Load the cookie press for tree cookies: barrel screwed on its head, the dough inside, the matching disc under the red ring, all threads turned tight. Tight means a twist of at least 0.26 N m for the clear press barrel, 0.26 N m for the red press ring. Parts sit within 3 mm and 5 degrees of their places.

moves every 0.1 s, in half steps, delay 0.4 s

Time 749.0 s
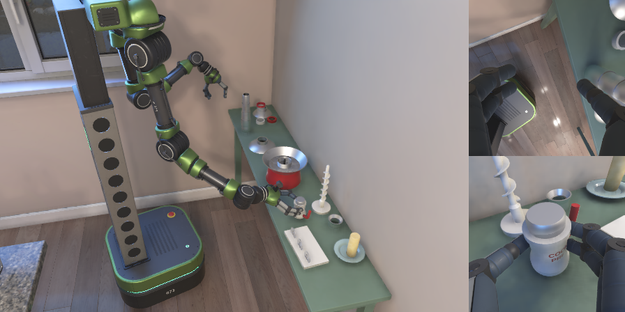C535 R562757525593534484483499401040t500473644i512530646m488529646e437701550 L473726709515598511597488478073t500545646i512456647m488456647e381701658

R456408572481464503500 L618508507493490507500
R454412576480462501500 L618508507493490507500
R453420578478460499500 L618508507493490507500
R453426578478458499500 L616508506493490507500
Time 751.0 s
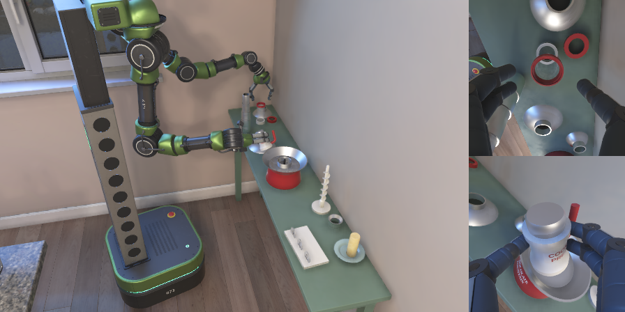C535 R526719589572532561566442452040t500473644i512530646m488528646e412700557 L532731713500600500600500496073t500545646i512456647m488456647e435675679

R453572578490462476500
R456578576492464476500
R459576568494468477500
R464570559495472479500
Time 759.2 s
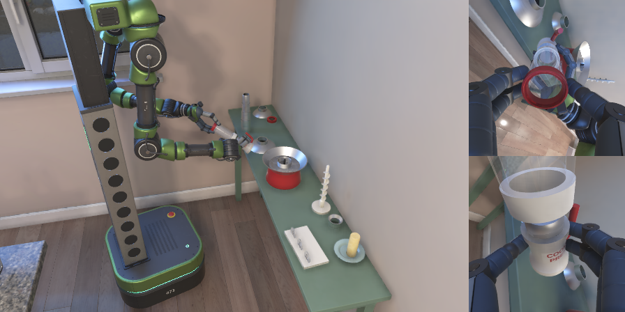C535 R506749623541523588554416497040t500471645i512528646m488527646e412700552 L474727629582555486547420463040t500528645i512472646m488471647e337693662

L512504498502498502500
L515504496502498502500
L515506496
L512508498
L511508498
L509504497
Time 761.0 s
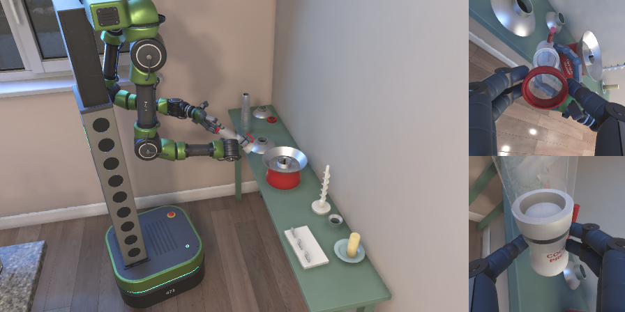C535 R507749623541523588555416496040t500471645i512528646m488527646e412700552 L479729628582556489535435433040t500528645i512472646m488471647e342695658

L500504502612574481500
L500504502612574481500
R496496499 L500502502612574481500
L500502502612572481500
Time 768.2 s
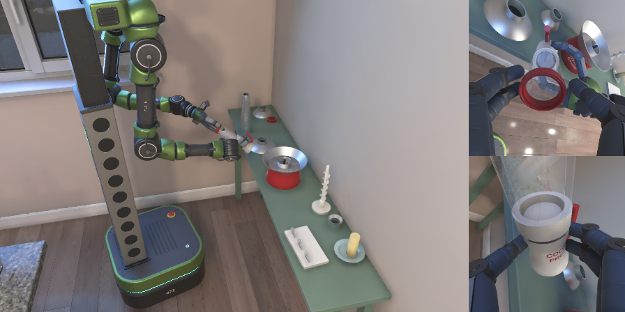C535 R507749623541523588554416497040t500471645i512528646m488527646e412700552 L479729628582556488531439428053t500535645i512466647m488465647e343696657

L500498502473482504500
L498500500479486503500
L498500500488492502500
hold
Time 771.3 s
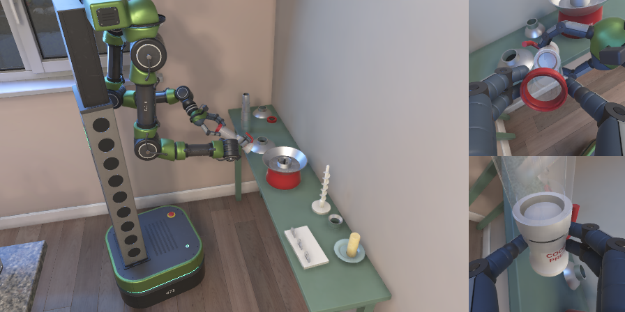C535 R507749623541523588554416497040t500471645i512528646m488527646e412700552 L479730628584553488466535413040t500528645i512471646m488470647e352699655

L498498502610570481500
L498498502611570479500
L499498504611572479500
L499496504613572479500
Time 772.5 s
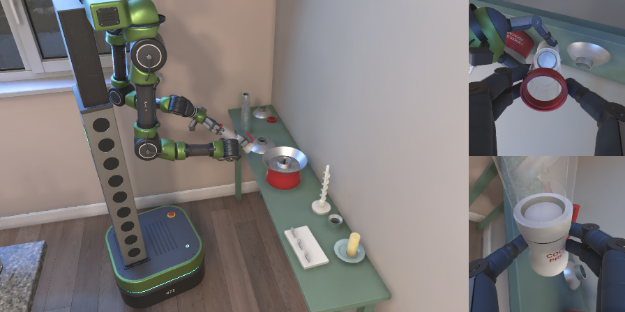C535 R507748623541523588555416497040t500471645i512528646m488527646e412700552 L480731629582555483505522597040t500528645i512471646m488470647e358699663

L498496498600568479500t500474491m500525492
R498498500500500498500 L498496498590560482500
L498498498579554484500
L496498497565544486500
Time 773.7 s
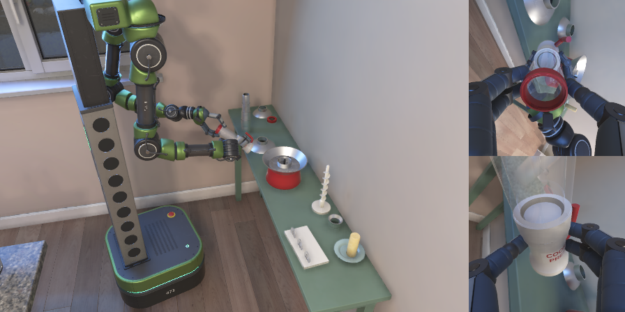C535 R506749623541523588554416496040t500471645i512528646m488527646e412700552 L480730629581557487556418490040t500528645i512471646m488470647e344696663

Lt500501500i500500501m500500501
Lt500501500i500498500m500498500
Lt500502500i500497500m500497500
Lt500503500i500497499m500497499
L498498500496498499500t500504500i500497500m500497500
L498498500484490501500t500503500
L498498500469480505500m500499500
L498500500458472508500i500499500
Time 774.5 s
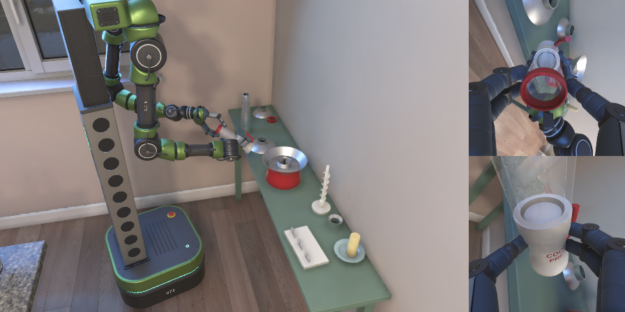C535 R507748623541523588554416496040t500471645i512528646m488527646e412700552 L480730629581557488556418489045t500530645i512469647m488467647e344696664

L500500502444462509500
L500502502423448514500
L498502502404436519500
L496504499393430522500m500501500
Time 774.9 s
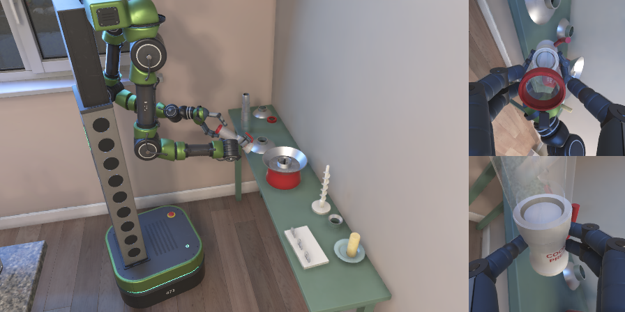C535 R507749623541523588554416497040t500471645i512528646m488527646e412700552 L480730628582556487557418500051t500534645i512466647m488465647e345696664

L496504499389428521500m500502500
L496502499389426521500
L496500499389426521500t500501500
L496502499389426523500
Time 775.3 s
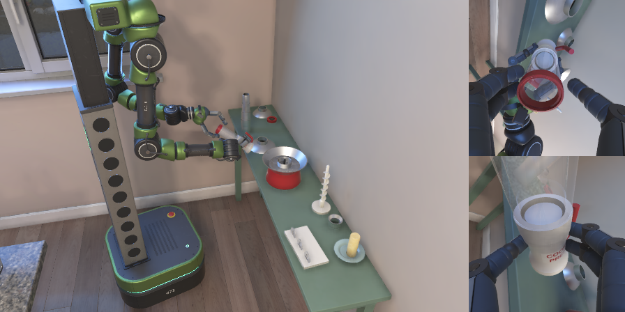C535 R507748623541523588554416497040t500471645i512528646m488527646e412700552 L480730629582556486555433550052t500534645i512465647m488463647e349697667

L496502499389426521500
L496502497391426521500t500501501
L496500497391428521500
L496500497389428521500
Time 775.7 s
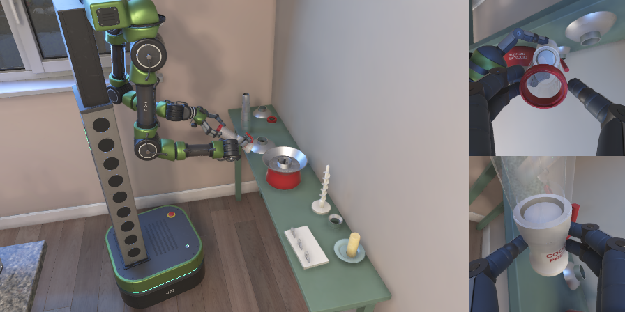C535 R507749623541523588554416497040t500471645i512528646m488527646e412700552 L480730629582555484524491597052t500534645i512465647m488465647e355699665

L496500497389428521500
L496500497389428521500
L499498496389428521500
L498498498389428521500
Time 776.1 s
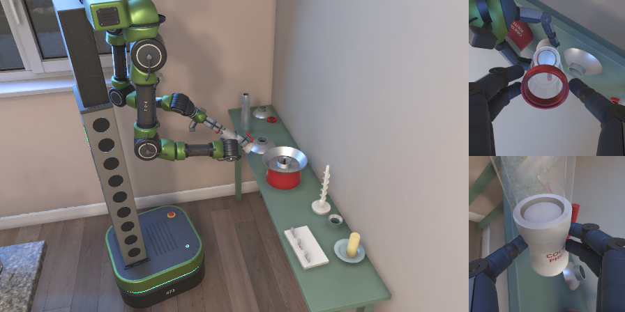C535 R507749623541523588554416497040t500471645i512528646m488527646e412700552 L479731629583553485479556580053t500535646i512465647m488465647e360700661

L496498497390428519500
L496498497388428519500
L497498495388428519500
L499496496388428519500
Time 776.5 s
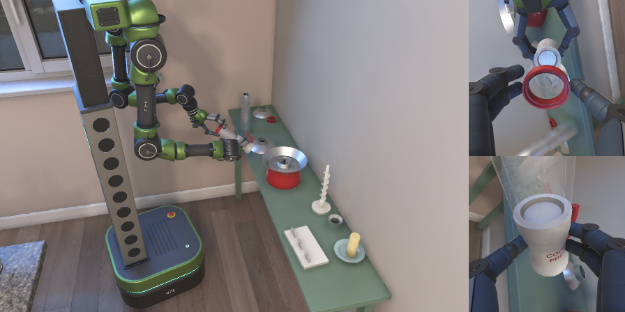C535 R507749623541523588554416497040t500471645i512528646m488527646e412700552 L479731629584553487449585511053t500535646i512465647m488465647e360700658

L498496498390428519500
L500496500390428519500
L498496500390428519500
L498496500390428517500
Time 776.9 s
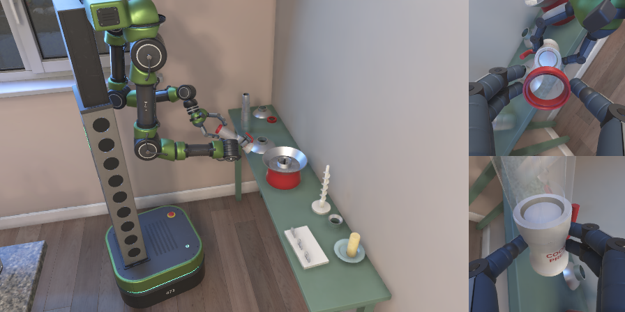C535 R507749623541523588554416497040t500471645i512528646m488527646e412700552 L479731628584553489453560435053t500535646i512465647m488465647e355699656

L498496500392430517500
Ri500474490m500476492 L500496502400434515500
L500498502409440514500
L498500502431452511500
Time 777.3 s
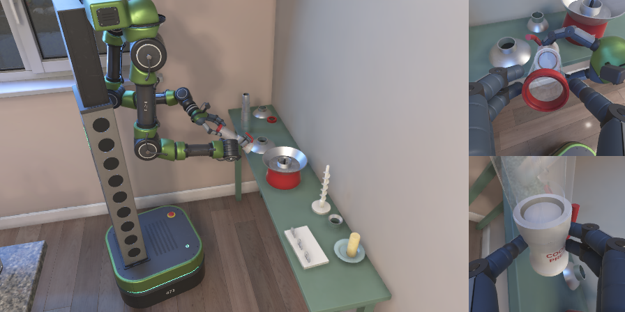C535 R507749623541523588554416497040t500471645i512528646m488527646e412700552 L480730628583555489484505401053t500535646i512465647m488465647e349698654

L498502502452466509500
L498500500467476507500
L500498500471482504500
L500498500473482504500
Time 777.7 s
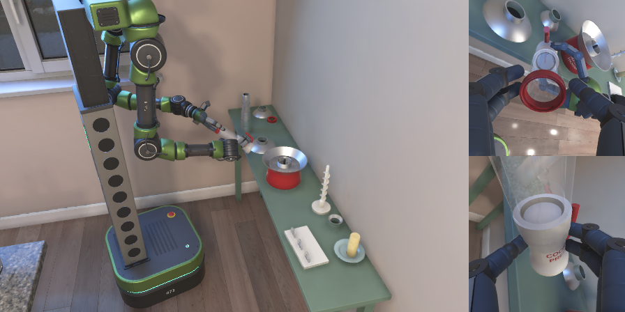C535 R507748623541523588554416497040t500471645i512528646m488527646e412700552 L480730628582555488530439426053t500535646i512465647m488465647e344696657

L500498502473482504500
L498498500479486505500
hold
hold
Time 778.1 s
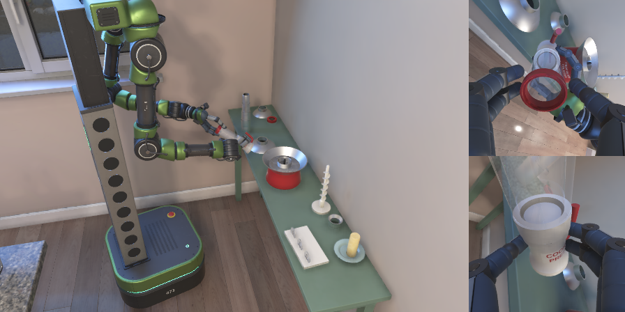C535 R507749623541523588554416497040t500471645i512528646m488527646e412700552 L480730628582556488545425451053t500535646i512465647m488465647e343696660

hold
hold
Lt500494500i500505500m500505500
hold
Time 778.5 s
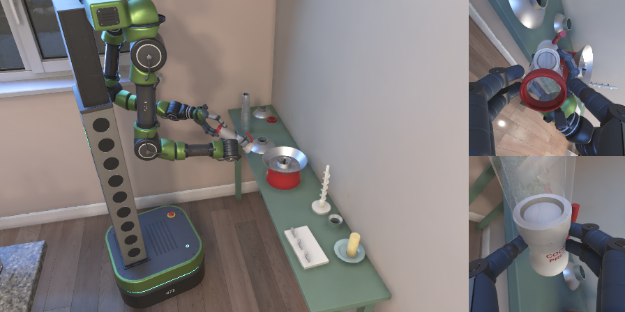C535 R507749623541523588554416497040t500471645i512528646m488527646e412700552 L480730628581557488550421465053t500535646i512465647m488465647e343696661

Lt500494500i500505500m500506500
Lt500494500i500506500m500500499
Lt500499500i500506500
Lt500494498i500504499m500505499
L498498500509506497500t500484495i500512497m500515497
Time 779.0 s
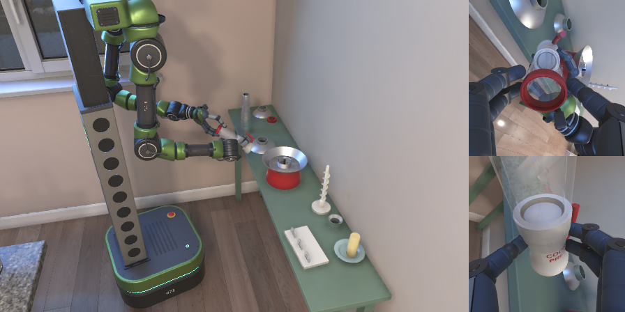C535 R507749623541523588554416497040t500471645i512528646m488527646e412700552 L480730628582557488550421466048t500533646i512467647m488467647e343696661

L498498500517512495500t500474490i500519494m500522495
L498498498525516494500t500472489i500522493m500524494
L498498498532522493500i500522493m500525493
L498498498542526492500
L496500497548532491500
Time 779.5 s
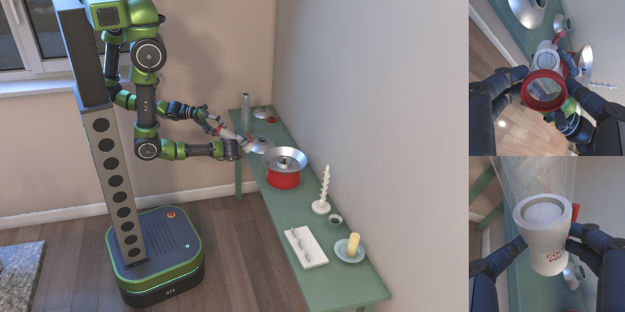C535 R507748623541523588554416496040t500471645i512528646m488527646e412700552 L480730628582556488549421463041t500528645i512471647m488469646e343696661

L496500497552534492500
L498500500560540489500
L498500500579554486500
L496502499598566483500
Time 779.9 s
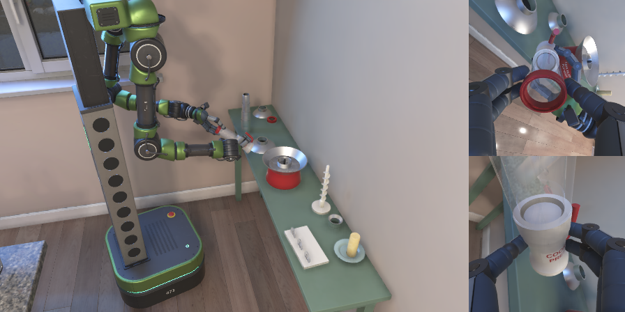C535 R507748623541523588554416496040t500471645i512528646m488527646e412700552 L480730628582556489539430441039t500527645i512472646m488469646e343696659

L496504499608572483500
L496504501610572481500
L496504501610574481500
L496502501610574481500
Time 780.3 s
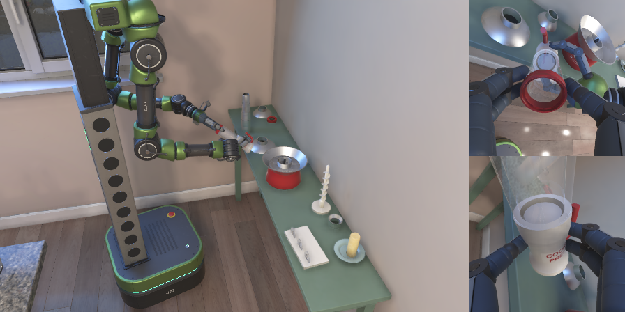C535 R507748623541523588554416496040t500471645i512528645m488527646e412700552 L480730628583555489515460410039t500527645i512472646m488469646e345696656

L498500502612574481500
L497500504612572481500
L497500504610572481500
L497500504610570481500
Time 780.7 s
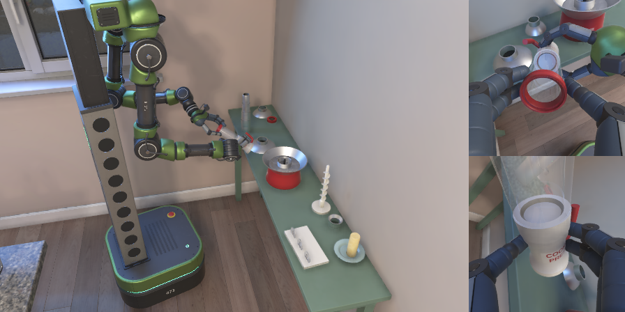C535 R507749623541523588554416496040t500471645i512528646m488527645e412700552 L480731628584553488470527408039t500527645i512472646m488469646e351698654

L498498502610572481500
L498498502602564482500
R498498498500498500500 L500498502579550486500
L500498502552532490500
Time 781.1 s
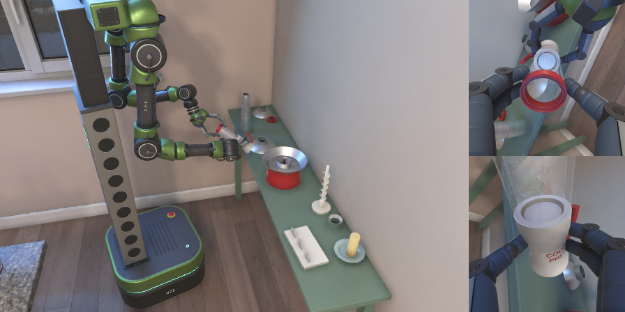C535 R507748623541523588554416496040t500471645i512528646m488527645e412700552 L480731628584552486446578467039t500527645i512472646m488469646e357700656

R496500499t500534486i500475492m500478494 L500496502529518495500
hold
Ri500478493m500481496 L498496500506504499500
hold
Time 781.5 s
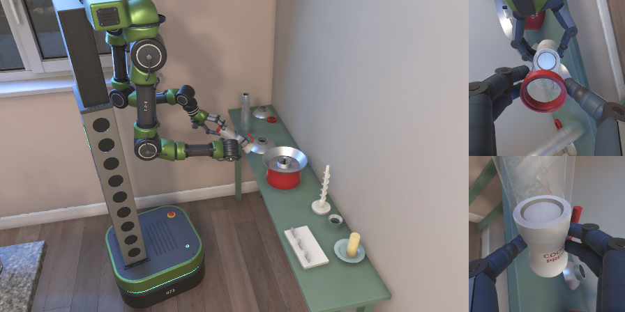C535 R507748623542522588554416496039t500470645i512527645m488526645e412700552 L480731628584553485453583528039t500527645i512472646m488469646e360700658

hold
Lt500485495i500512497m500513497
Lt500499500i500501500m500501500
L498498500t500501500i500499500m500499500
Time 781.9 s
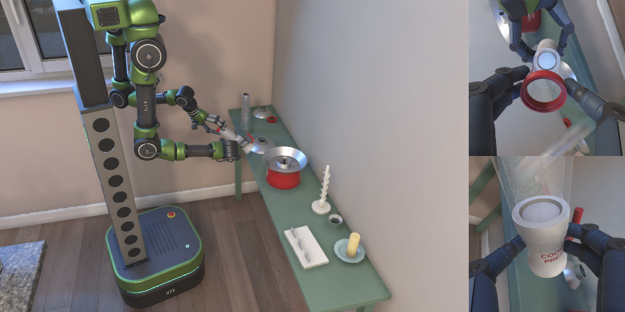C535 R507748623542521588555417493039t500469646i512526644m488525644e412700552 L480731629583553485456581539039t500527645i512472646m488469646e360700659

R498498500t500536484i500477493 Lt500502500i500496500m500497500
Rt500534485i500474491m500477493 Lt500502500i500495500m500496500
Lt500507500i500492500m500493500
Rt500532487 L491494503t500510500i500491500
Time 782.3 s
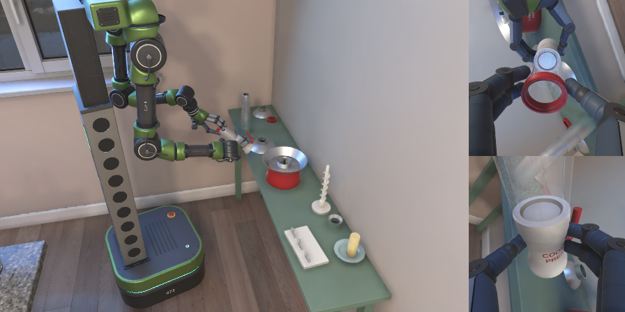C535 R507749623542522588555417494040t500470646i512527645m488526645e412700552 L480731629583553485456581539041t500529645i512473646m488469647e361700659

L483490503t500511500
L471482504t500505500
L463478504t500501500
L465478505
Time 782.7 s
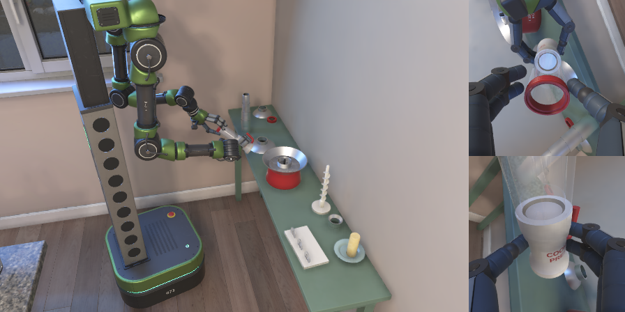C535 R507749623541523588555417496040t500472645i512529646m488528646e412700552 L480731629584553485457580541049t500533645i512468646m488465647e360700659

L473482504t500499500
L484490501
hold
hold
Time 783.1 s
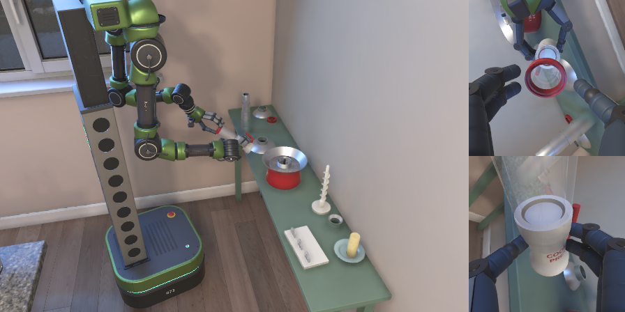C535 R507749623541523588554416497039t500472645i512529646m488528646e412700552 L476729629583553485457580542063t500542645i512461646m488461647e357700660

L498498500
hold
B499500499
B492497489
B481494472
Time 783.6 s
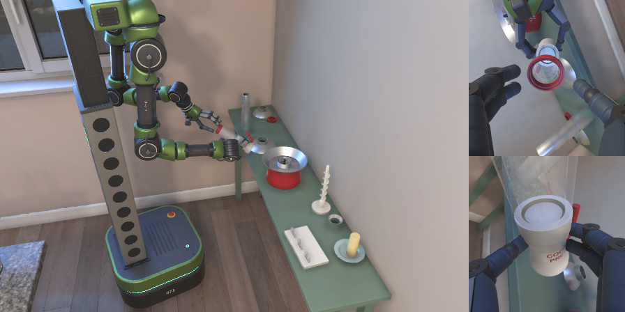C535 R507749623541523588554416497039t500472645i512528646m488528646e412700552 L472726630583553485457580542062t500541645i512461646m488461647e355699661

B469491455
B462489445
B461488445
R498496498 B468490454
B480494471
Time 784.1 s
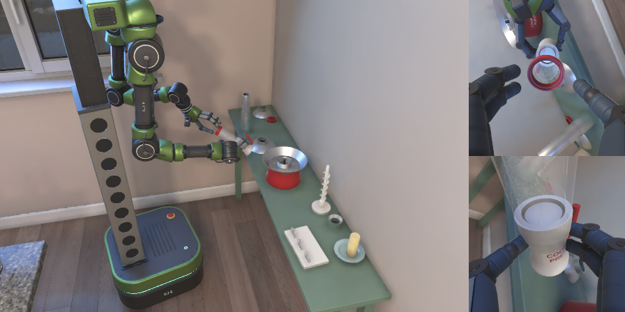C535 R506749616544524587554416495039t500472645i512529646m488528646e408700548 L472727625583553482458580543062t500541645i512461646m488461647e354699660

B494498488
B505499492
B511498483
B516495470
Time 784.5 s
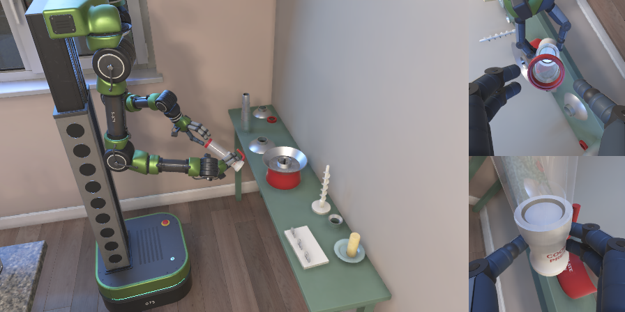C535 R493748584557522579552416486039t500472645i512528646m488528646e388700534 L461726597579553470466580550062t500541645i512461646m488461647e353699653

B520492459
B524489450
B527487442
B531486434
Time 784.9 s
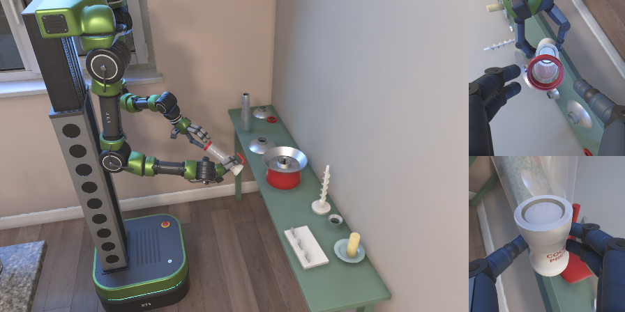C535 R495748579560523576552416484039t500472645i512528646m488528646e387700532 L463726594578553466468580550062t500541645i512461646m488461647e356699652

B534485428
B536485424
B538484422
B538483421
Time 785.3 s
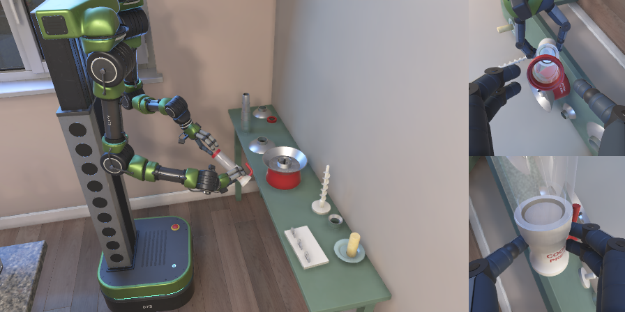C535 R504748558571523567549416477039t500472645i512528646m488528646e390700528 L474726578572553455476580555062t500541645i512461646m488461647e377699651

B538483421
B536484423
B535485427
B532486432
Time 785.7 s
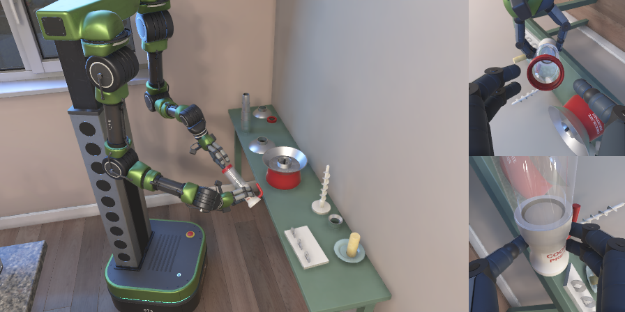C535 R511749530582523552544416468039t500472645i512528646m488528646e394700521 L486726554562553442486580558062t500541645i512461646m488461647e409699644

B529488439
B525489447
B521491457
B516494467
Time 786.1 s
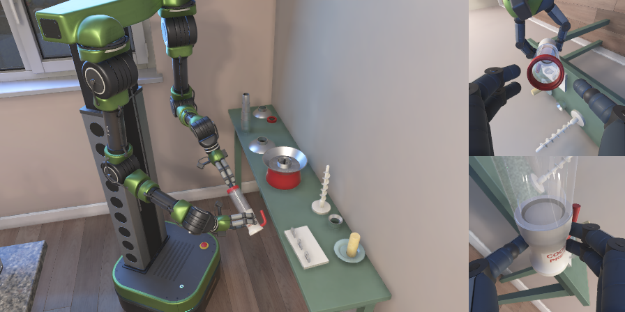C535 R512749490593523529534416457039t500472645i512528646m488528646e396700513 L495726520545553428502580560062t500541645i512461646m488461647e440699629

B511496477
B506498488
hold
hold
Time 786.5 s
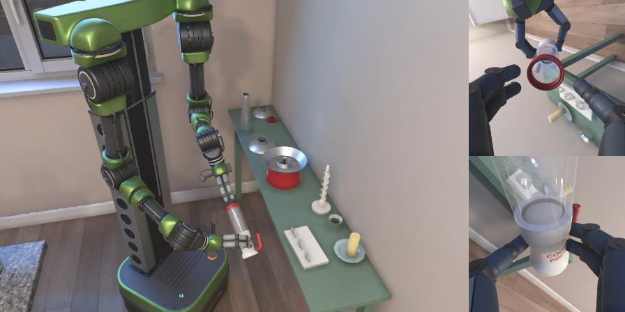C535 R507749465596523513527416452039t500472645i512528646m488528646e397700507 L495726498532553422512580559062t500541645i512461646m488461647e458699614

hold
hold
hold
L514496498500496502500
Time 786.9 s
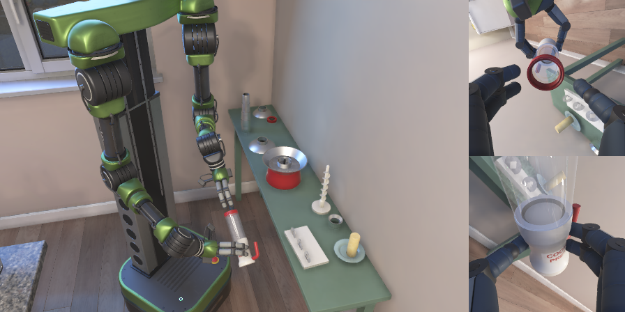C535 R505749458597523509524416451039t500472645i512528646m488528646e397700505 L494726492529553420514580558062t500541645i512461646m488461647e463699610

L533492497499490506500
L564486492500480514500
L591484488499472518500
L614488484499466522500
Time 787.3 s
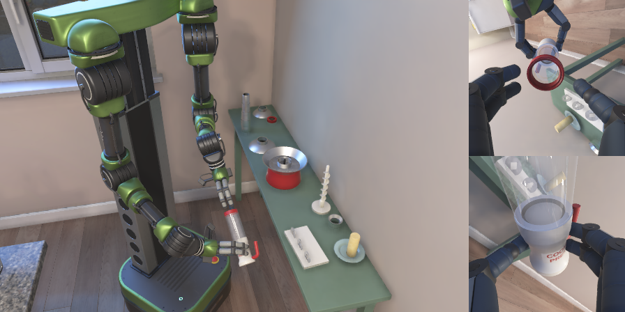C535 R505748459597523509524416451039t500472645i512528646m488528646e397700505 L494726492529553420514580558062t500541645i512461646m488461647e463699610

L624494483498462524500
L628502482496460524500
L628510484497460522500
L626516484495460519500
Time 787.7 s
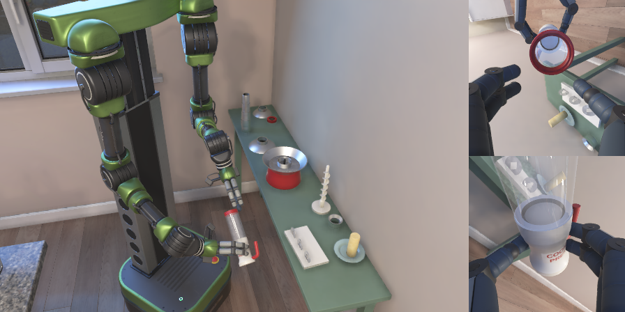C535 R505748459597523509524416451039t500472645i512528646m488528646e397700505 L504725491533555423503581559062t500541645i512461646m488461647e462700604

L626520484493458519500
L626526484493458519500
L626528484493460519500
L624530483491460517500
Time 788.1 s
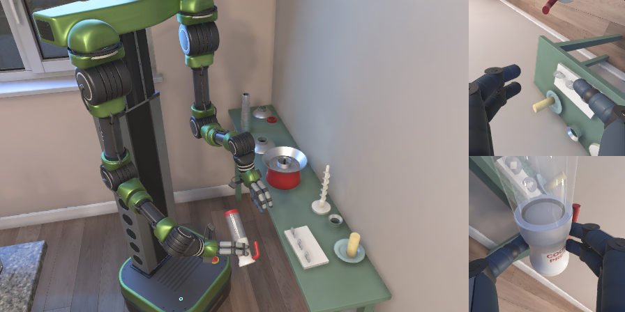C535 R505749459597523509524416451039t500472645i512528646m488528646e397700505 L527725488542559431477581555062t500541645i512461646m488461647e466701589

L624530483489460517500
L622532483490458515500
L624530485490458515500
L620526485488460512500
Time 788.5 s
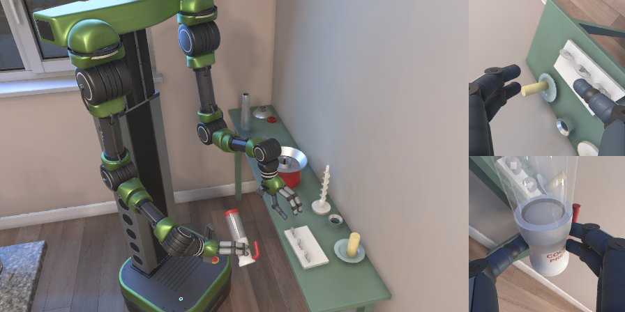C535 R505749459597523509524416451039t500472645i512528646m488528646e397700505 L551730485551562440455579543062t500541645i512461646m488461647e476700576

L612522485488462512500
L589516488491470509500
L562510492488474510500
L533504497468460521500
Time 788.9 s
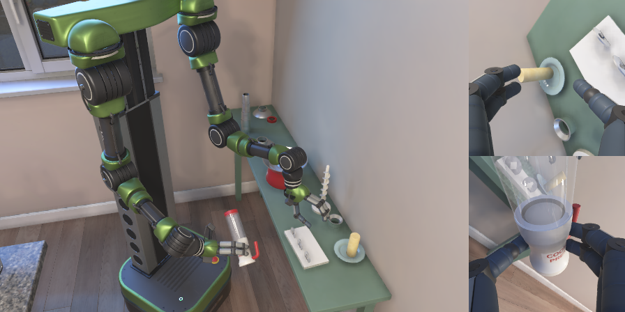C535 R505749459597523509524416451039t500472645i512528646m488528646e397700505 L573736482559563450439576524062t500541645i512461646m488461647e489696566

L512500500441438537500
L500498502423422551500
L497498504416416556500
L498496502414416555500
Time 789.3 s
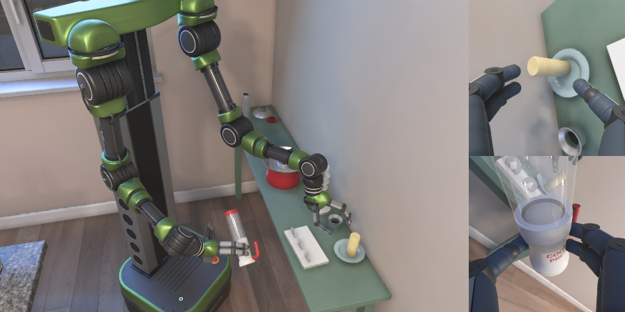C535 R505749459597523509524416451039t500472645i512528646m488528646e397700506 L591740480564565458431572506062t500541645i512461646m488461647e501690559

L497498504419420552500
L497498504444446536500
L497500504471474518500
L500498500
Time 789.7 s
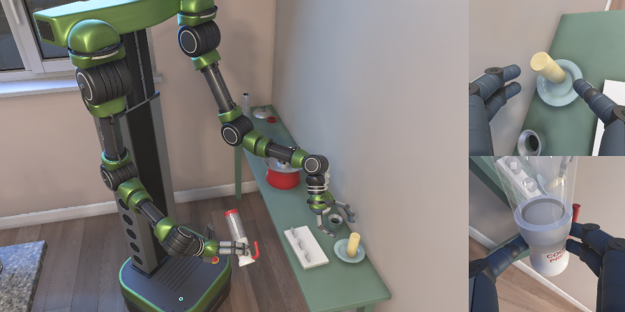C535 R505748459597523509524416451039t500472645i512528646m488528646e397700506 L593740480565565459425543449062t500541645i512461646m488461647e500691563

hold
hold
L502500498t500496500i500504500m500504500
L509504497t500495500i500505500m500505500
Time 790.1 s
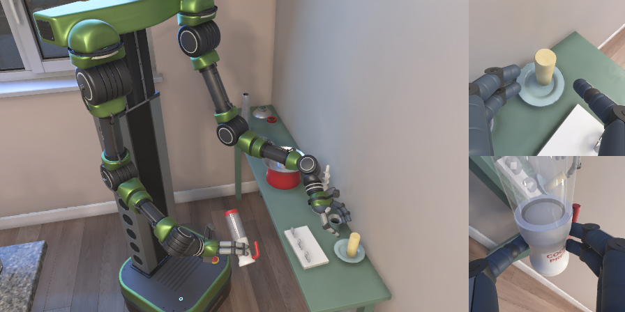C535 R505749459597523509524416451039t500472645i512528646m488528646e397700505 L593740480564565459445502417062t500541645i512461646m488461647e496694567

Rm500475492 L520512491t500499500i500500501m500501500
L529516486t500496500i500503500m500503500
L531522485t500498500i500502500m500501500
L531524485t500497500m500503500
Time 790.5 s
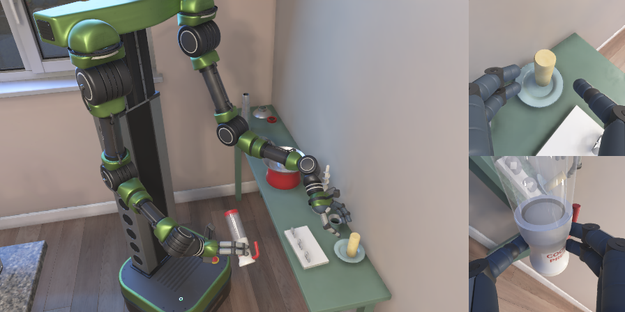C535 R505749459597523509524416451039t500472645i512528646m488528646e397700505 L593740480564564459446500416061t500540645i512462646m488462647e496694567

L527524484t500499500i500501500m500501500
L525522486
L518516489
L511512492
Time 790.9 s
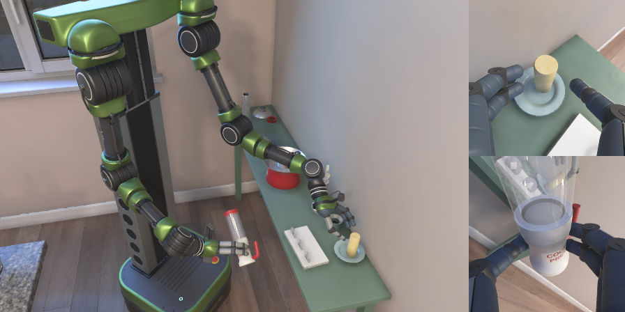C535 R505749459597523509524416451039t500472645i512528646m488528646e397700505 L597743478564564458446500416054t500536645i512465647m488465647e501692564

L505506497
hold
hold
hold
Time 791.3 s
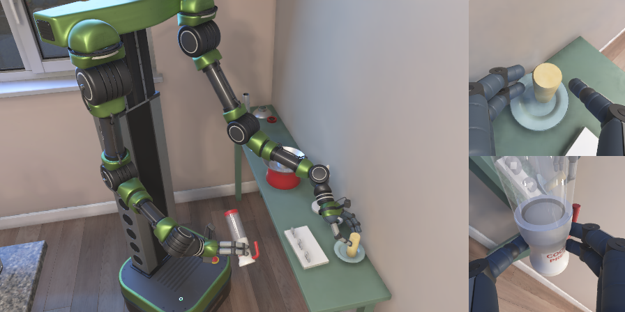C535 R505749459597523509524416451039t500472645i512528646m488528646e397700506 L602747475564564458446500416052t500535645i512466647m488466647e507687560

Lt500495500i500505500m500505500
hold
Lt500495500i500505500m500505500
Lt500495500i500505500m500505500
Lt500495500i500505500m500505500
Lt500495500i500505500m500505500
